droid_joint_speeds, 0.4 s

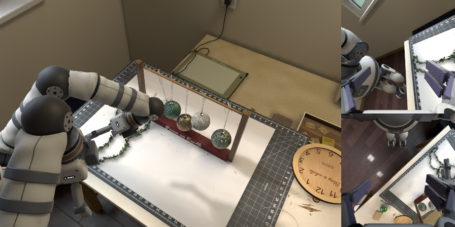R joints 167 1 86 60 -34 -115 69, 281 15 427, 0 0 -100, 0 100 0, 120. L joints 160 11 6 89 -19 -109 -52, 277 287 221, -80 16 -58, 56 57 -60, 120. Torso joints 404. Camera 408 -258 975, 13 61 -79, 98 -20 0

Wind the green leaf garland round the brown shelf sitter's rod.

[0.00, 0.00, 0.00, 0.00, 0.00, 0.00, 0.00, 0.00, -0.15, 0.86, 1.16, 0.38, -0.94, 0.01, -0.56, 0.00, 0.001]
